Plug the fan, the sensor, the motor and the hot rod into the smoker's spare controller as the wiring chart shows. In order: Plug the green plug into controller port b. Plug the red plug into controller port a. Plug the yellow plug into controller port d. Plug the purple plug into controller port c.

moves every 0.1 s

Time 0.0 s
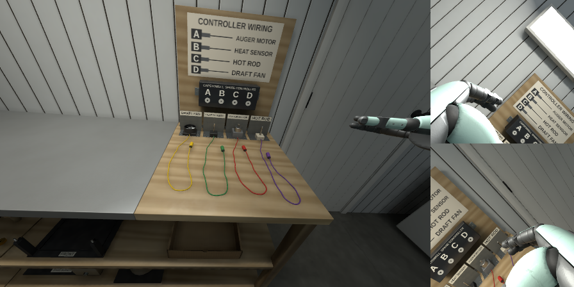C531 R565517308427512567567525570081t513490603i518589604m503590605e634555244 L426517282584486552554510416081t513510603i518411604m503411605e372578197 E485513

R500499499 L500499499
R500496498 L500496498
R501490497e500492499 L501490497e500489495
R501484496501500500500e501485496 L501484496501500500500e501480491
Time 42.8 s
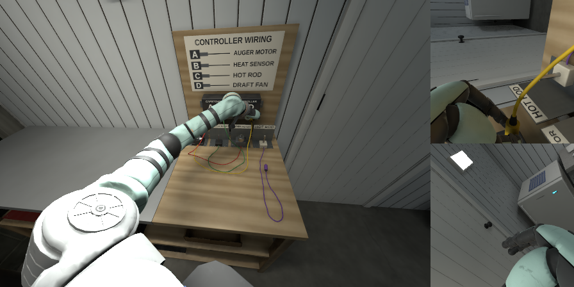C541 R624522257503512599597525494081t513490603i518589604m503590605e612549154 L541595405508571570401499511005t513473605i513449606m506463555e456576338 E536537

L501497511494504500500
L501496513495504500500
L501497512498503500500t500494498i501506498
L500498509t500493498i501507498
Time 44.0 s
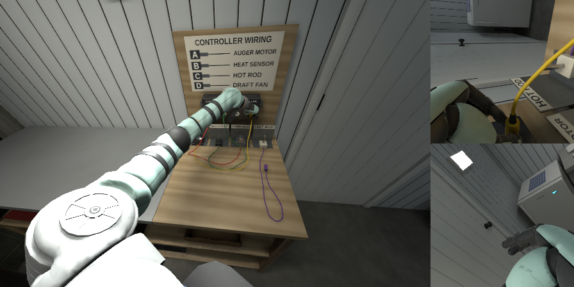C541 R624522257503511599597525494081t513490603i518589604m503590605e612549154 L542594414511575565401500517005t514473604i513449605m506463555e465571339 E536537

Lt499484495i502516494m500500499
Lt500477491i504523490m500500499
Lt500476490i504523489
Lm500500499
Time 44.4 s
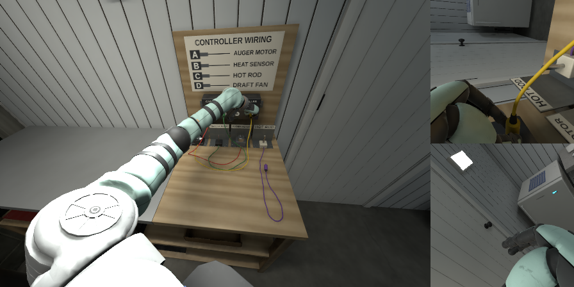C541 R624522257503511599597525494081t513490603i518589604m503590605e612549154 L542594414511575565401500517003t514473604i514451605m505463554e465571339 E536537

hold
hold
hold
L499499502
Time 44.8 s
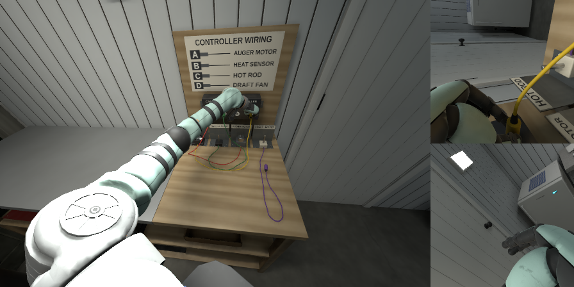C541 R624522257503511599597525494081t513490603i518589604m503590605e612549154 L542594414511575565401500517003t514472604i515451605m505463553e465571339 E536537

L499499503
L499500504
L499500506
L499500507
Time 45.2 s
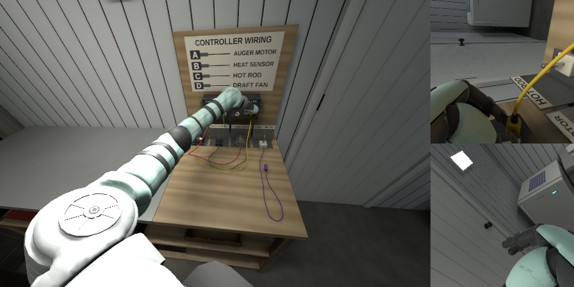C540 R624522257503511599597525494081t513490603i518589604m503590605e612549154 L542594415511575565401500517003t514472604i515450605m505463553e466570340 E536537

L498501507
L498502508
L498501509
hold
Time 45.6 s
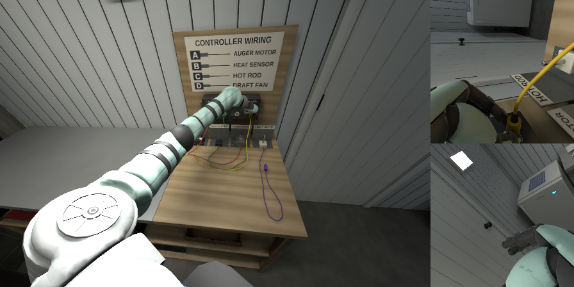C540 R624522257503511599597525494081t513490603i518589604m503590605e612549155 L542594417511575565401500517003t515472604i515450605m505463553e468569340 E536537

hold
hold
L499500501
L500500498
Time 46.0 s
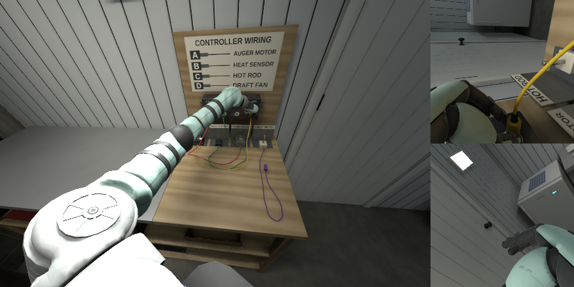C540 R624522257503511599597525494081t513490603i518589604m503590605e612549154 L542594416511575565401500517003t515472604i515450605m505463553e468569340 E536537

L500499496
L500499495
hold
L500498496500500500500
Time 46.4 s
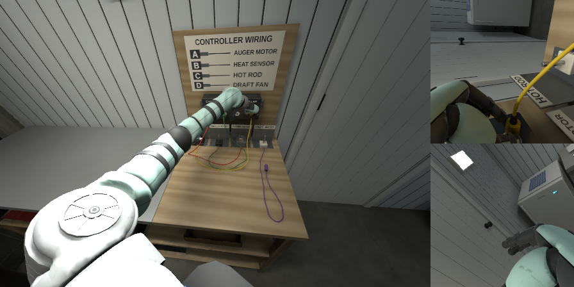C541 R624522257503512599597525494081t513490603i518589604m503590605e612549153 L542594414511575565401500516003t513472604i515450605m505463553e466570339 E536537

hold
hold
L501498497t502483494i502518492
L501497498t500494498i500506498
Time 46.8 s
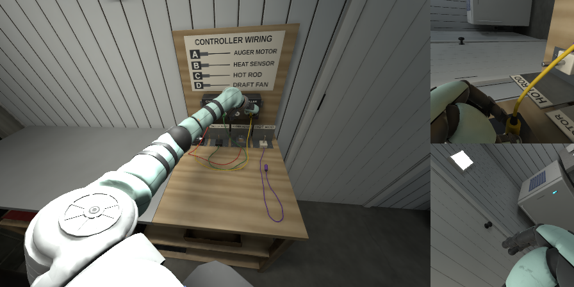C541 R623522257503512599597525494081t513490603i518589604m503590605e612550153 L542594415511575566401500516004t513473604i517450605m505463553e466570339 E536537

L501497497t500501500i499499500
L500496494i498498500
L499491487t500501500i500498500
L499486478t500501500i500497500
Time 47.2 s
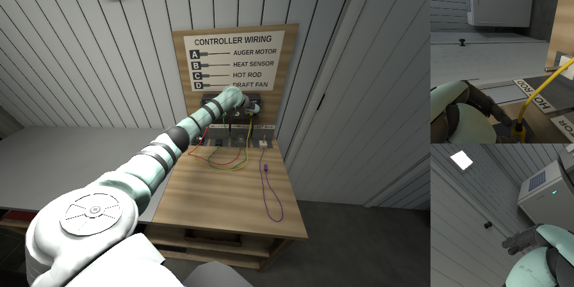C541 R623522257503512599597525494081t513490603i518589604m503590605e612550153 L542592411511575566401500516006t512474604i515448605m505463553e463571339 E536537

L499485467t500505500i500494500m500500501
L502487458500501500500t500508500i499491500m500501505
L506493453501502500500i498493500m500501506
L509499451502502499500m500501506
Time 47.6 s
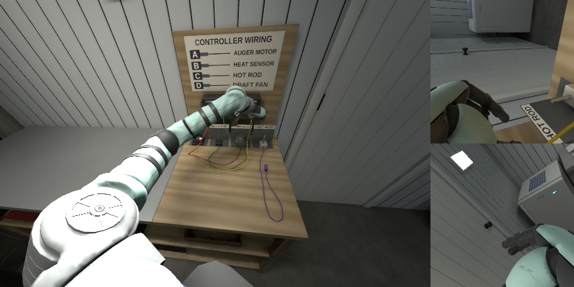C541 R624522257503511599597525494081t513490603i518589604m503590605e612550154 L545588393512573567402500518017t512481604i514440605m505464558e455573339 E536537

L510501450502502499500m500500505
L510503449502502500500
L510507450502502500500
L510513452501503499500e503520492
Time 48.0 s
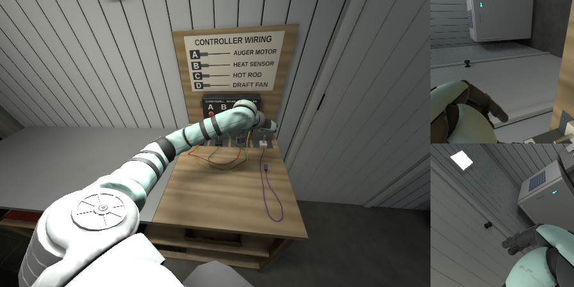C541 R624522257503511599597525494081t513490603i518589604m503590605e612549154 L549591371514571569402500520018t512482604i513439605m506464562e452579337 E536537

L509521457502503499500
L508530463502502500500
L506539471502502500500
L503544480502502499500
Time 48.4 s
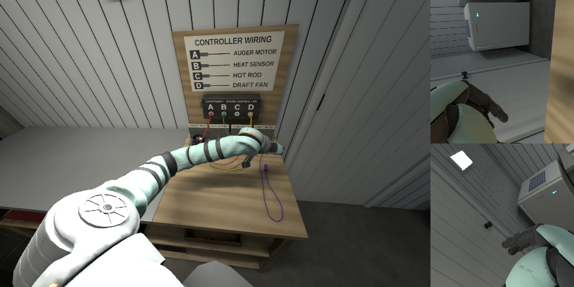C541 R624522257503512599597525494081t513490603i518589604m503590605e612549154 L553606356517568571403500524018t512482604i513439605m506464562e453590332 E536537

L501545489
L499543495501501500500
L498535497
L499525499
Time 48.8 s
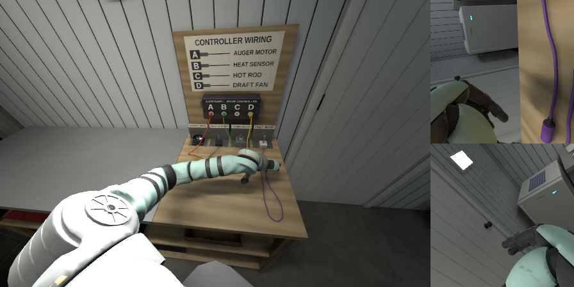C541 R624522257503512599597525494081t513490603i518589604m503590605e612549154 L553623354518567572403500525018t512482604i513439605m506464562e451600326 E536537

L499513499
hold
hold
hold
hold
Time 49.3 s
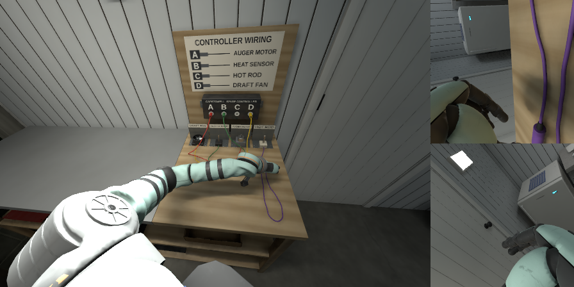C541 R624522257503511599597525494081t513490603i518589604m503590605e612549154 L553626354518567572403500525018t512482604i513439605m506464562e450601324 E536537

L500505505t501497500i500503500
L500512509
L500515510t501492499i501508499m500500498
L500515509500500499500t500499500i500501500m500500501
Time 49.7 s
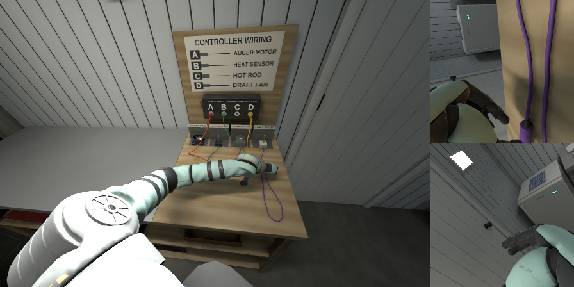C541 R624522257503512599597525494081t513490603i518589604m503590605e612549154 L553631358518567572403500525011t513478604i513444605m506464561e451601324 E536537

L500512508
L499508505
L499504503
L499502501
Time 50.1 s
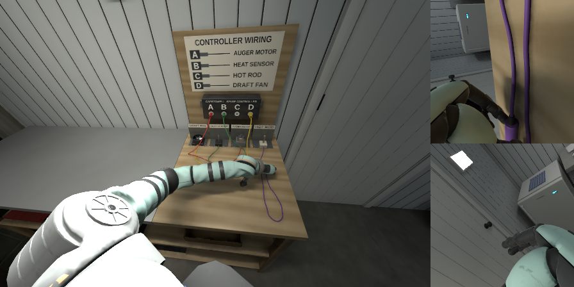C541 R624522257503511599597525494081t513490603i518589604m503590605e612549154 L554635360519567572403500525014t513479604i513442605m506464563e451602324 E536537

hold
L499499500
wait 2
Lt500498500i500503500
Lt500496500i500505500
Li500505500
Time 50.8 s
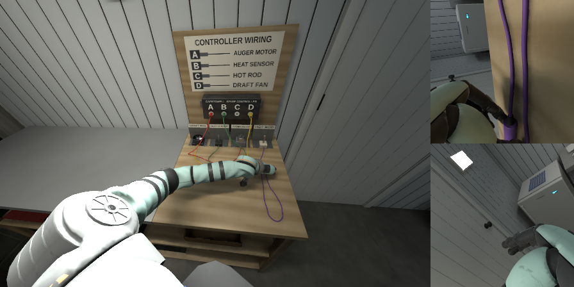C541 R624522257503511599597525494081t513490603i518589604m503590605e612549154 L554635360519567572403500525011t513478604i513444606m506464563e452602324 E536537

Lt500496500i500505500
Lt500496500i500506500
Li500506500
Lt499500500i500502499
